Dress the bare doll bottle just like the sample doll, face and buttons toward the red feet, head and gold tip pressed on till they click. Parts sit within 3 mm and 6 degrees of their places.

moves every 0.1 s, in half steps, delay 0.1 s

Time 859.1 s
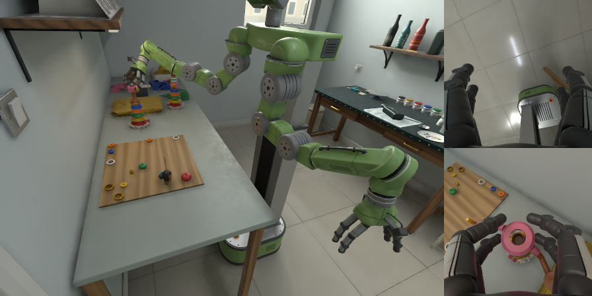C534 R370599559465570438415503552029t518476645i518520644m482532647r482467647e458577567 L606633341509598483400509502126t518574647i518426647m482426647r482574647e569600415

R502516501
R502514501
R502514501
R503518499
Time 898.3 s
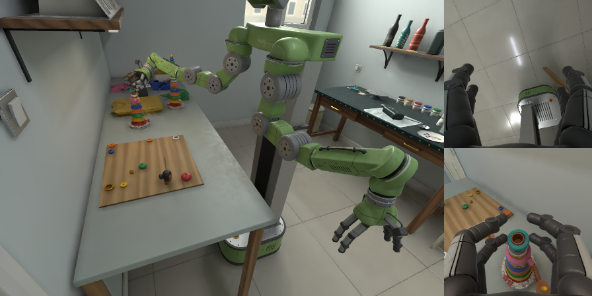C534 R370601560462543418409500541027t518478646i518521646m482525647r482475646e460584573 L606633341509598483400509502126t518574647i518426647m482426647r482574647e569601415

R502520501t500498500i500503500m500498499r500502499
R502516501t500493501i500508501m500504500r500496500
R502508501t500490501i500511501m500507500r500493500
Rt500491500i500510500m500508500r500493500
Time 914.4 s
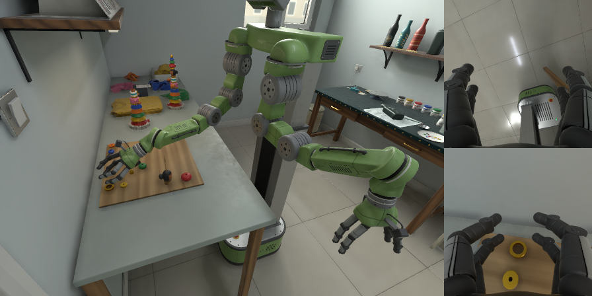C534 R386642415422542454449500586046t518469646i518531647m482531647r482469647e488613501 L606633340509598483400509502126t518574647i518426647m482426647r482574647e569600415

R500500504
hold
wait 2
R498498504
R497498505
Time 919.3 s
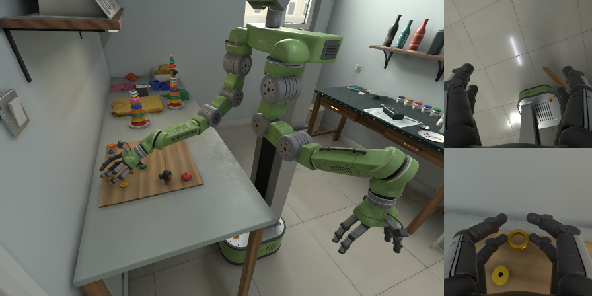C534 R385645421422542454449500586027t518477646i518520645m482525646r482475646e489615505 L606633340509598483400509502126t518574647i518426647m482426647r482574647e569600415

R490452602
R490452602
R490452602
R489452603
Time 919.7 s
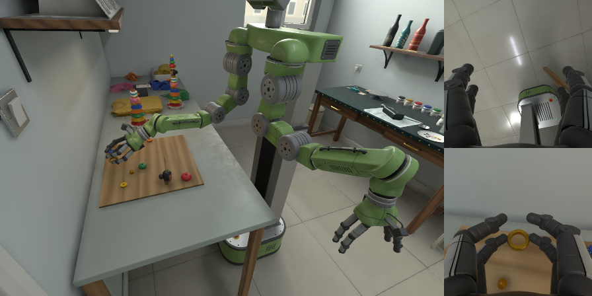C534 R384636442422542454449500586027t518477646i518520645m482525646r482475646e494617517 L606633341509598483400509502126t518574647i518426647m482426647r482574647e569600415

R491452604
R491452604
R491452604
R489452603
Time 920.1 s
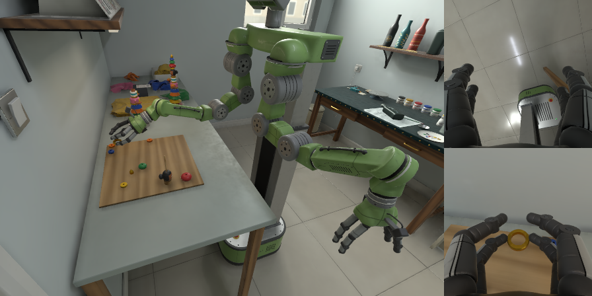C534 R382626463422542454449500586027t518477646i518520645m482525646r482475646e498616526 L606633341509598483400509502126t518574647i518426647m482426647r482574647e569600415

R489452603
R491452604
R491452604
R492452603
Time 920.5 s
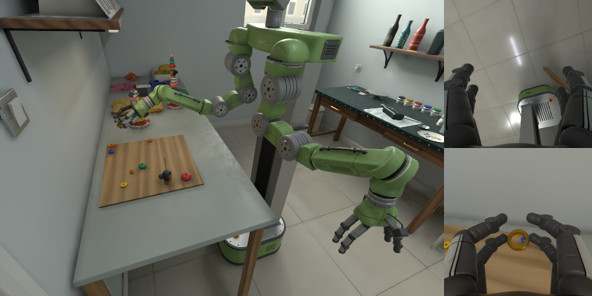C534 R380616485422542454449500586027t518477646i518520645m482525646r482475646e499614532 L606633340509598483400509502126t518574647i518426647m482426647r482574647e569600415

R492450603
R493452604
R493452604
R496452603
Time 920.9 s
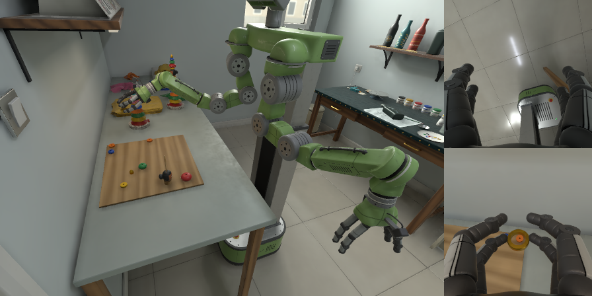C534 R378606506422542454449500586027t518477646i518520645m482525646r482475646e497611537 L606633341509598483400509502126t518574647i518426647m482426647r482574647e569600415

R496450603
R495456605
R493464605
R491476609
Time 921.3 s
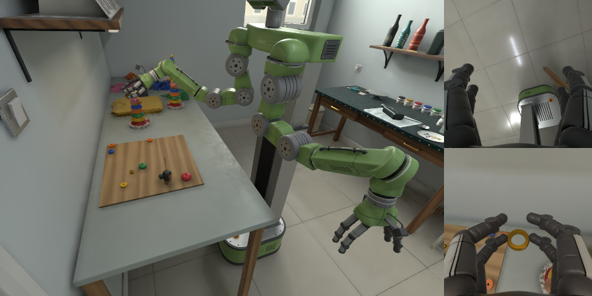C534 R377596528422542454449500586027t518477646i518520645m482525646r482475646e492606543 L606633341509598483400509502126t518574647i518426647m482426647r482574647e569600415

R488486610
R487498607
R487506598
R489510574
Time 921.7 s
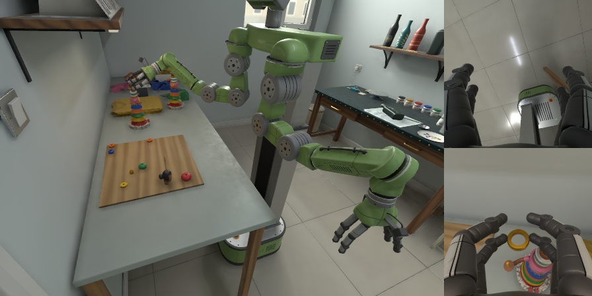C534 R374592551422542454449500586027t518477646i518520645m482525646r482475646e486601552 L606633341509598483400509502126t518574647i518426647m482426647r482574647e569600415

R492508548
R496504523
hold
hold
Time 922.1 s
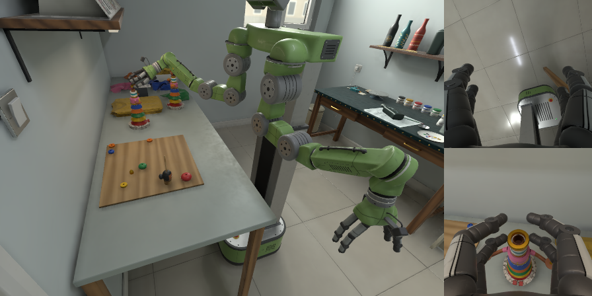C534 R372594562422542454449500586027t518477646i518520645m482525646r482475646e483599558 L606633341509598483400509502126t518574647i518426647m482426647r482574647e569600415

R503500499
hold
hold
R503498499
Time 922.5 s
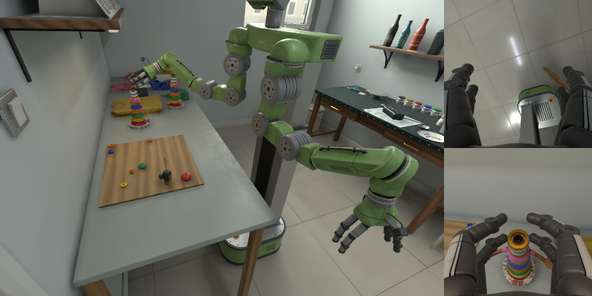C534 R372594562422542454449500586027t518477646i518520645m482525646r482475646e483599558 L606633341509598483400509502126t518574647i518426647m482426647r482574647e569600415

hold
hold
hold
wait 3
R496506498
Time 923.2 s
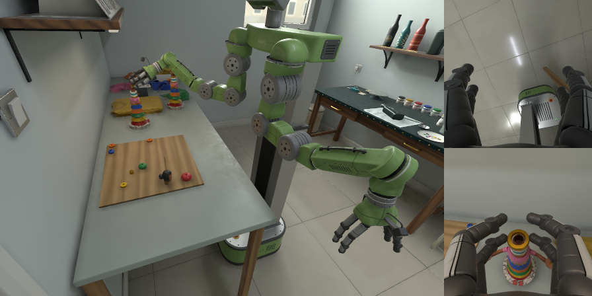C534 R372594562422542454449500586027t518477646i518520645m482525646r482475646e483599557 L606633341509598483400509502126t518574647i518426647m482426647r482574647e569600415

R489512494
R491514495
R496512498
R500512500
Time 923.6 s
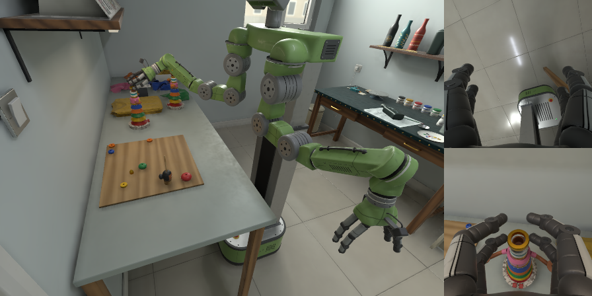C534 R371597561422542454449500586027t518477646i518520645m482525646r482475646e483600557 L606633341509598483400509502126t518574647i518426647m482426647r482574647e569600415

R502512501r500505499
R504514502t500498500i500503500m500498499r500502499
R502514501t500493501i500508501m500504500r500496500
R502510501t500490501i500512501m500507500r500493500
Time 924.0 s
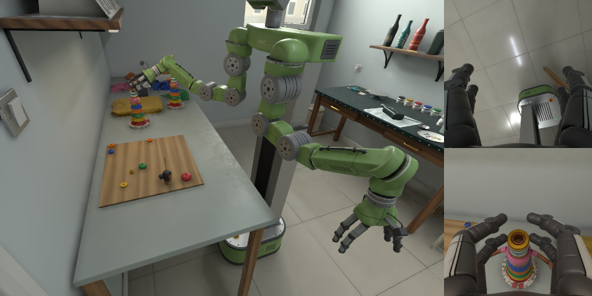C534 R371600561422542454449500586029t518476646i518522646m482525646r482475646e483601557 L606633341509598483400509502126t518574647i518426647m482426647r482574647e569600415

Rm500508500r500492500
Rr500495500
Rm500503500
R504496502
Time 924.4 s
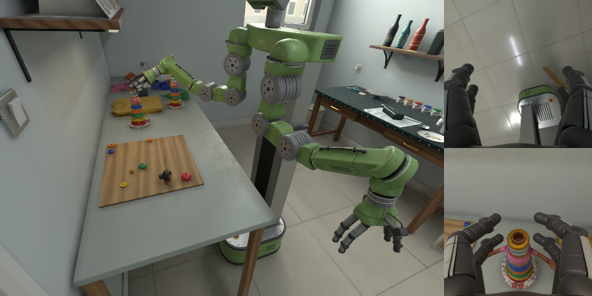C534 R371601561422542454449500586049t518468647i518532646m482533646r482467646e484602557 L606633341509598483400509502126t518574647i518426647m482426647r482574647e569600415

R512488507
R523480512
R534468512501498498500
R545458504502496496500t500503500i500497500m500498500r500502500
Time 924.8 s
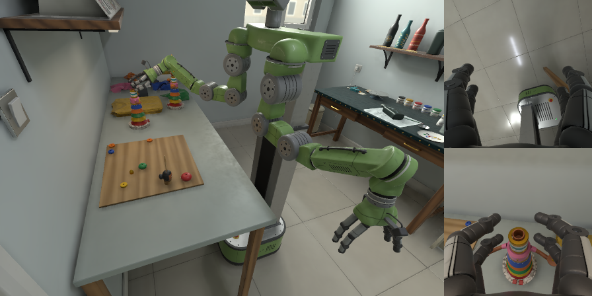C534 R374598562422542454449500586049t518467647i518532646m482533646r482467646e485601557 L606633341509598483400509502126t518574647i518426647m482426647r482574647e569600415

R548458479504490493500t500505500i500495500m500495500r500505500
R546466450506486489500e505486487
R529488427508486489500t500501500i500499500m500499500r500501500e497502480 Le500500500
R510510414508488489500t500504499i500495499m500495499r500505499
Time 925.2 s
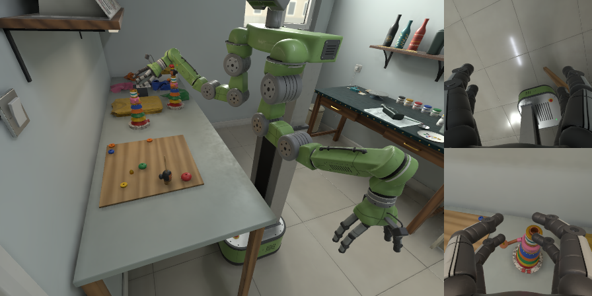C534 R382591558426547451445500583042t518471647i518529646m482530646r482471646e487599556 L606633341509598483400509501126t518574647i518426647m482426647r482574647e569601415

R496528407506490489500t500501500i500499500m500498500r500501500
R487538406505492491500
R481550410504494493500
R476554414503496495500
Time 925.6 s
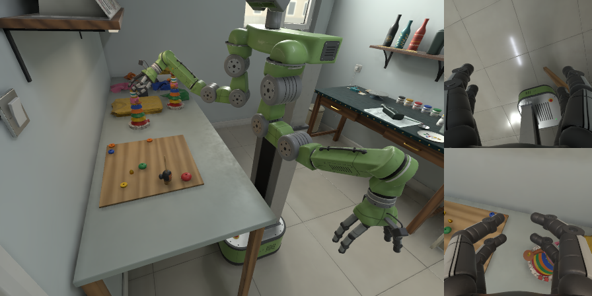C534 R382596538434555449439500579038t518473647i518527646m482527646r482473646e487601549 L606633341509598483400509502126t518574647i518426647m482426647r482574647e569600415

R470558422
R464564428501498498500
R461568433500498500500
R459570437
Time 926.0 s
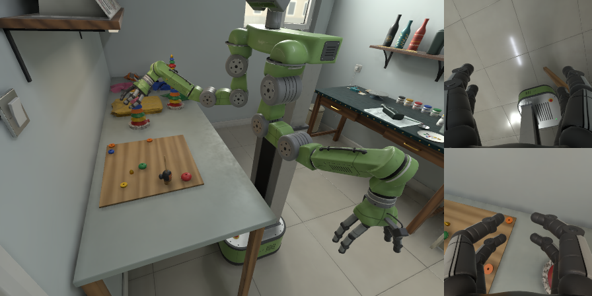C534 R376609521437558448437500578038t518473647i518527646m482527646r482473646e485605543 L606633341509598483400509502126t518574647i518426647m482426647r482574647e569600415

R458570438499498502500
R458572438
R457572438
R458570438499500502500
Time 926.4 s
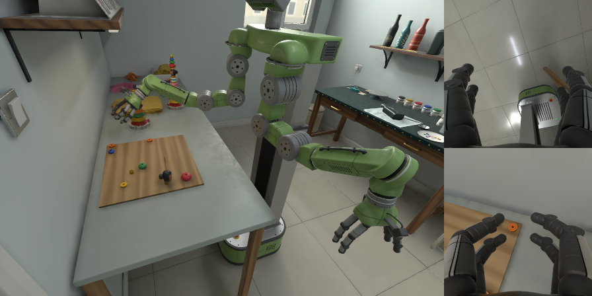C534 R366626505438558447436501577038t518473647i518527646m482527646r482473646e480609538 L606633341509598483400509502126t518574647i518426647m482426647r482574647e569600415

R461566442
R464560449499500502500
R473544462
R483528477
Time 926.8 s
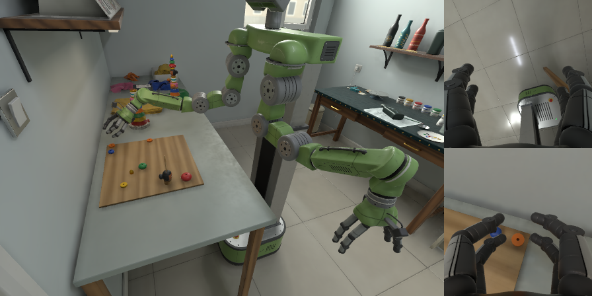C534 R357640493438558447435501576038t518473647i518527646m482527646r482473646e473610534 L606633341509598483400509502126t518574647i518426647m482426647r482574647e569600415

R493512492
R498504499
R501500503500500500500
hold
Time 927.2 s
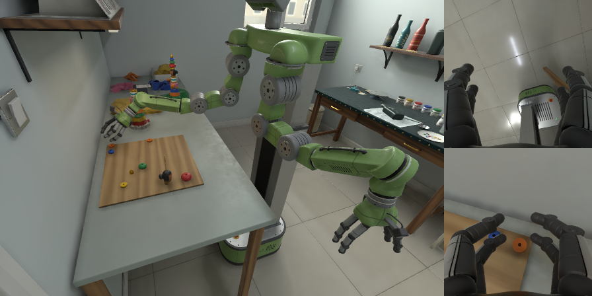C534 R356643490438557447435501576038t518473647i518527646m482527646r482473646e471610532 L606633341509598483400509502126t518574647i518426647m482426647r482574647e569600415

hold
hold
hold
R501496503
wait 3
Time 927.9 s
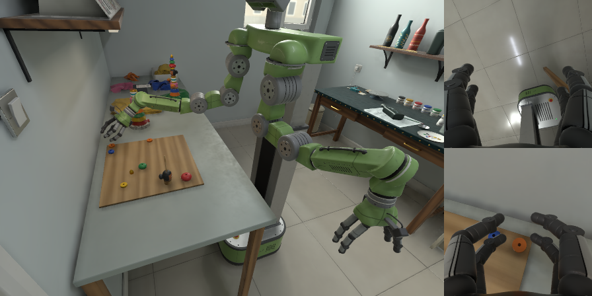C534 R356643491438558447435501576038t518473647i518527646m482527646r482473646e471610532 L606633341509598483400509502126t518574647i518426647m482426647r482574647e569600415

R501510503e500490500
R501524503e500496500 Le499494502
R501536503
R503544504501500503500
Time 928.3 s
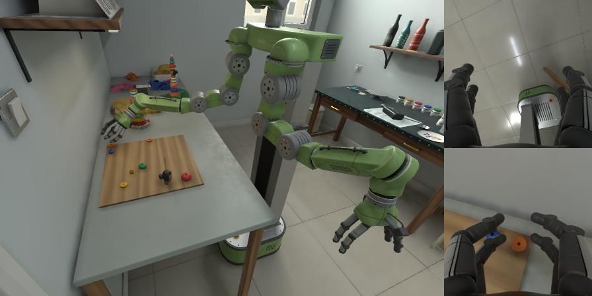C534 R355646491438558447435501576038t518473647i518527646m482527646r482473646e471609532 L606633341509598483400509501126t518574647i518426647m482426647r482574647e569600415

R501536503
R502528501500500500500t500503500i500498500m500498500r500502500
R502518501t500509500i500492500m500492500r500508500
R504516502t500503500i500498500m500498500r500502500
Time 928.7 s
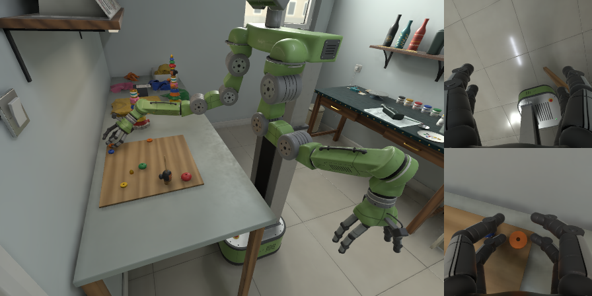C534 R355653491438557447435500576036t518474647i518526646m482527646r482473646e471612532 L606633341509598483400509502126t518574647i518426647m482426647r482574647e569600415

R501508503t500504499i500494499m500494499r500506499
Rt500502500i500498500m500498500r500501500
Rt500505500i500496500m500496500r500504500
Ri500496500m500501500r500499500
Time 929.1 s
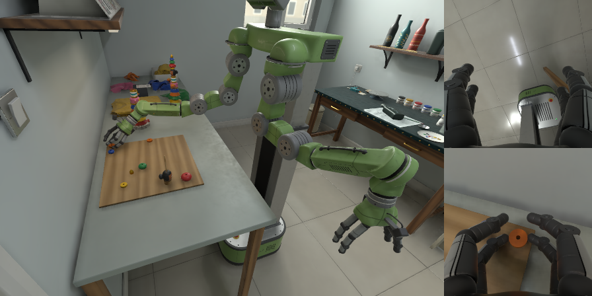C534 R355655491437557447435500576025t518480646i518521646m482522646r482477646e471612532 L606633341509598483400509502126t518574647i518426647m482426647r482574647e569600415

Rt500501500i500499500m500499500r500500501
R502500501t500502499i500497499m500495499r500505499
R502496501
R502490501t500503499i500496499m500494499r500506499
R502482501
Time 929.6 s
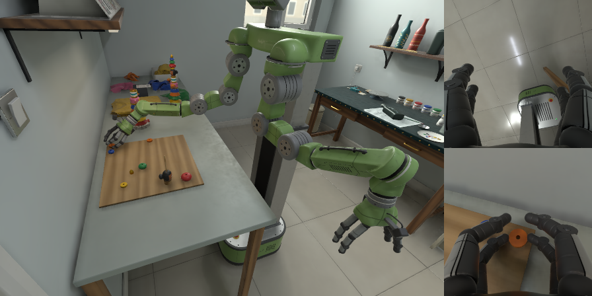C534 R355655491438557447435500576018t518483646i518517646m482521646r482478647e471612532 L606633341509598483400509502126t518574647i518426647m482426647r482574647e569600415

R501476503
R501472503
R501470503
R500478500
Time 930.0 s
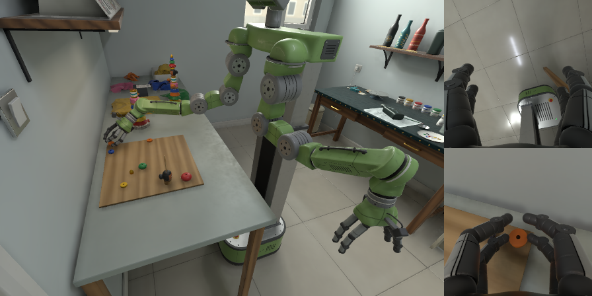C534 R356651491438557447435500576014t518485646i518515645m482521647r482478647e471611532 L606633341509598483400509502126t518574647i518426647m482426647r482574647e569600415

hold
hold
hold
R505486512
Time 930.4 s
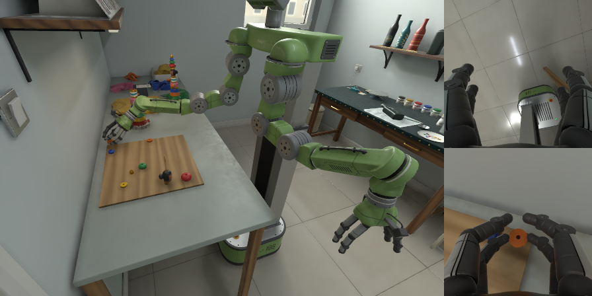C534 R355648491438557447435500576014t518485646i518515645m482521647r482478647e471610532 L606633341509598483400509502126t518574647i518426647m482426647r482574647e569600415

R509470525
R515448543500502500500
R519432556500502500500
R522418564500502500500
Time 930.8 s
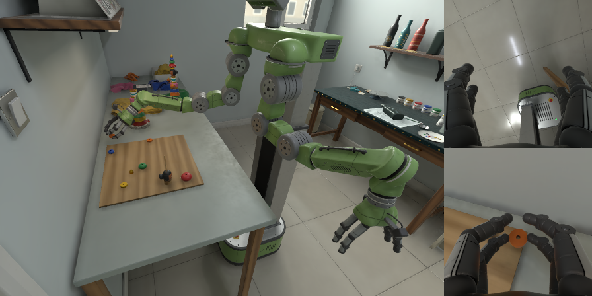C534 R358640497437557448436500577014t518485646i518515645m482521647r482478647e473610534 L606633341509598483400509502126t518574647i518426647m482426647r482574647e569600415

R523414567500502500500
R522414569500504500500
R523412570
R523412570498502499500
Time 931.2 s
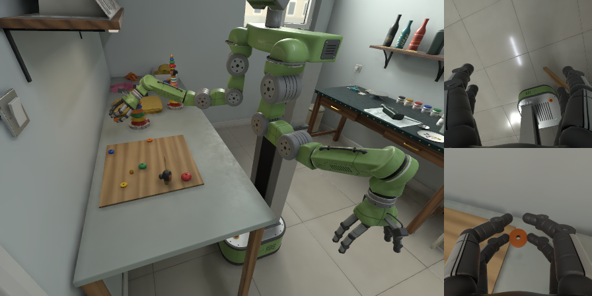C534 R362623511435557449438499578014t518485646i518515645m482521647r482478647e477606539 L606633341509598483400509502126t518574647i518426647m482426647r482574647e569600415

R522414572498502499500
R520418577
R518422583501500498500
R517430589
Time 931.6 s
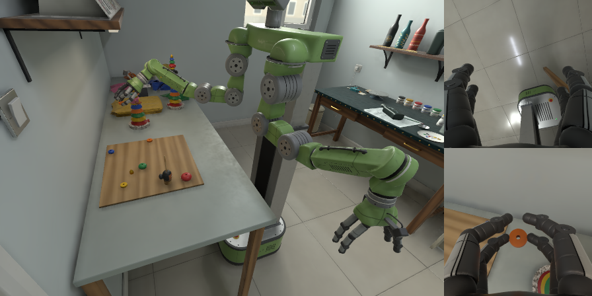C534 R367605526435557450439500579013t518485646i518515645m482521647r482478647e478600544 L606633341509598483400509502126t518574647i518426647m482426647r482574647e569600415

R515438597
R512446602500498500500
R509456605500496500500
R509470608500494500500
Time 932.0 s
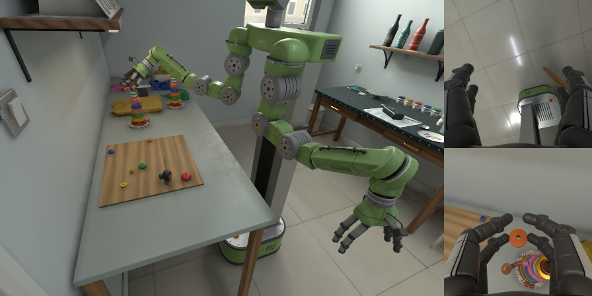C534 R369593547435557449438500578013t518485646i518515645m482521647r482478647e475592553 L606633341509598483400509502126t518574647i518426647m482426647r482574647e569600415

R512482611
R515504611500496500500
R518522605
R521538596500498500500
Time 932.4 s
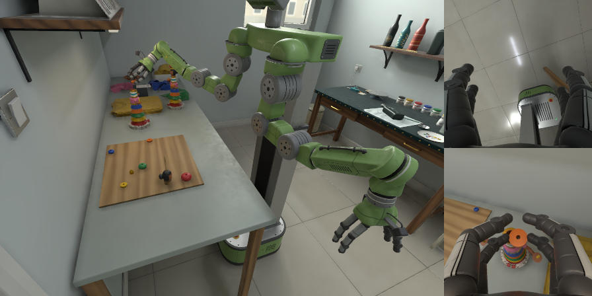C534 R371590567437557447435500576013t518485646i518515645m482521647r482478647e472585565 L606633341509598483400509502126t518574647i518426647m482426647r482574647e569600415

R522546580
R518542558
R512532536
R507516517
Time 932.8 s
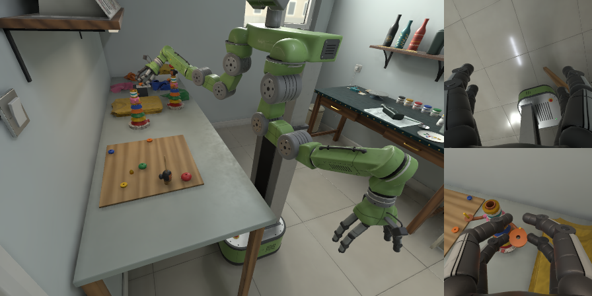C534 R375600585438557446435500576013t518485646i518515645m482521647r482478647e473585573 L606633341509598483400509502126t518574647i518426647m482426647r482574647e569600415

hold
R503498499
hold
hold
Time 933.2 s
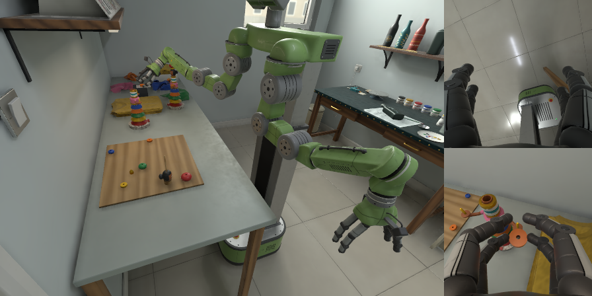C534 R376602586438557446435500576013t518485646i518515645m482521647r482478647e473586574 L606633341509598483400509502126t518574647i518426647m482426647r482574647e569600415

hold
R503498499
R504498497
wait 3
R490502490
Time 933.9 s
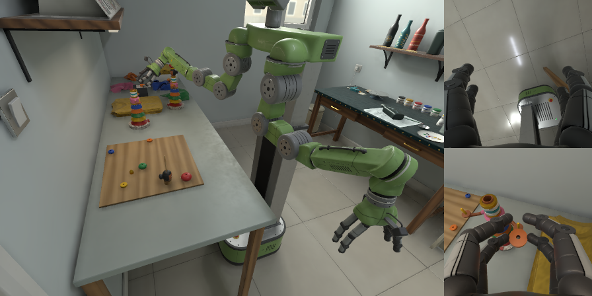C534 R376601586438557446435500576013t518485646i518515645m482521647r482478647e474586574 L606633341509598483400509502126t518574647i518426647m482426647r482574647e569600415

R478504481
R470506472
R468504471
R478506479
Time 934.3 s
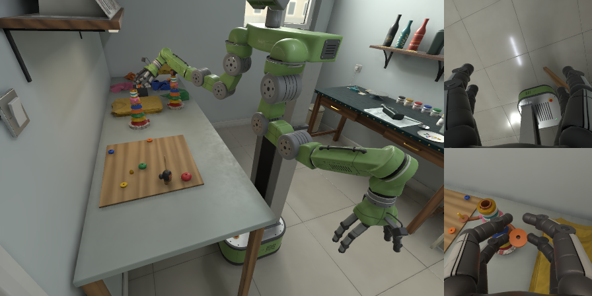C534 R372603583438557446435500576013t518485646i518515645m482521647r482478647e471586573 L606633341509598483400509502126t518574647i518426647m482426647r482574647e569600415

R490510490
R497510496
R501512498
R502512501
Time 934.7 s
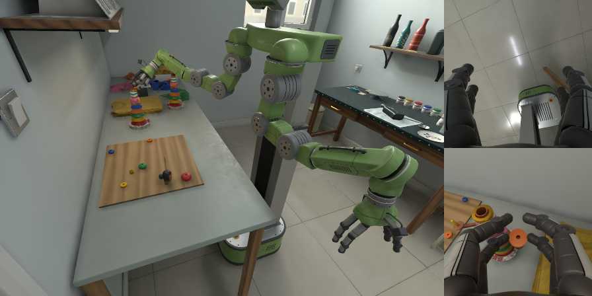C534 R368605579438557446435500576013t518485646i518515645m482521647r482478647e469586572 L606633341509598483400509502126t518574647i518426647m482426647r482574647e569600415

R502514501
R502516501
R503518499
R503518499t500496501i500504501m500498499r500502499
